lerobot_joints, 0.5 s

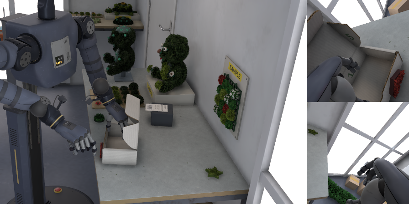R joints -9 104 -19 133 15 -30 92, 452 -332 221, 25 10 -96, 96 7 26, 42, tips 15 8 124, 15 86 125, 7 43 75, -10 40 66, -21 39 60. L joints 11 13 -51 124 -10 -97 41, 386 27 94, -2 6 -100, -99 15 2, 76, tips 15 -2 125, 24 -92 126, 6 -92 125, -10 -40 66, -22 -39 59. Torso joints 772. Base. Camera 1121 -1347 1038, -34 83 -45, 91 42 7
{"right_j1.pos": -9.5, "right_j2.pos": 103.6, "right_j3.pos": -19.2, "right_j4.pos": 132.9, "right_j5.pos": 14.6, "right_j6.pos": -30.1, "right_j7.pos": 91.7, "right_grip.pos": 43, "right_thumb_x.pos": 15.1, "right_thumb_y.pos": 7.9, "right_thumb_z.pos": 124.3, "right_index_x.pos": 15.0, "right_index_y.pos": 85.6, "right_index_z.pos": 125.2, "right_middle_x.pos": 6.6, "right_middle_y.pos": 43.4, "right_middle_z.pos": 74.7, "right_ring_x.pos": -9.7, "right_ring_y.pos": 40.4, "right_ring_z.pos": 65.7, "right_little_x.pos": -21.1, "right_little_y.pos": 39.4, "right_little_z.pos": 59.6, "left_j1.pos": 11.1, "left_j2.pos": 13.4, "left_j3.pos": -51.4, "left_j4.pos": 124.4, "left_j5.pos": -9.6, "left_j6.pos": -96.6, "left_j7.pos": 41.4, "left_grip.pos": 79, "left_thumb_x.pos": 14.8, "left_thumb_y.pos": -1.6, "left_thumb_z.pos": 124.6, "left_index_x.pos": 24.0, "left_index_y.pos": -92.2, "left_index_z.pos": 125.5, "left_middle_x.pos": 6.4, "left_middle_y.pos": -92.3, "left_middle_z.pos": 125.5, "left_ring_x.pos": -9.7, "left_ring_y.pos": -40.3, "left_ring_z.pos": 65.9, "left_little_x.pos": -21.6, "left_little_y.pos": -39.4, "left_little_z.pos": 59.4, "t1.pos": 771.7, "forward.pos": 0.0, "left.pos": 0.0, "turn_left.pos": 0.0}

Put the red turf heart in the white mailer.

{"right_j1.pos": -9.6, "right_j2.pos": 103.6, "right_j3.pos": -19.0, "right_j4.pos": 133.1, "right_j5.pos": 14.6, "right_j6.pos": -30.3, "right_j7.pos": 91.6, "right_grip.pos": 44, "right_thumb_x.pos": 15.5, "right_thumb_y.pos": 7.7, "right_thumb_z.pos": 124.3, "right_index_x.pos": 15.0, "right_index_y.pos": 85.8, "right_index_z.pos": 125.2, "right_middle_x.pos": 6.6, "right_middle_y.pos": 43.4, "right_middle_z.pos": 74.8, "right_ring_x.pos": -9.8, "right_ring_y.pos": 40.3, "right_ring_z.pos": 65.4, "right_little_x.pos": -20.8, "right_little_y.pos": 39.4, "right_little_z.pos": 59.7, "left_j1.pos": 4.3, "left_j2.pos": 21.3, "left_j3.pos": -47.8, "left_j4.pos": 118.0, "left_j5.pos": -6.1, "left_j6.pos": -77.5, "left_j7.pos": 42.8, "left_grip.pos": 86, "left_thumb_x.pos": 14.8, "left_thumb_y.pos": 1.8, "left_thumb_z.pos": 124.5, "left_index_x.pos": 23.9, "left_index_y.pos": -95.7, "left_index_z.pos": 125.3, "left_middle_x.pos": 6.4, "left_middle_y.pos": -95.6, "left_middle_z.pos": 125.4, "left_ring_x.pos": -9.7, "left_ring_y.pos": -40.0, "left_ring_z.pos": 65.5, "left_little_x.pos": -21.3, "left_little_y.pos": -39.5, "left_little_z.pos": 58.7, "t1.pos": 771.8, "forward.pos": 0.0, "left.pos": 0.0, "turn_left.pos": 0.0}
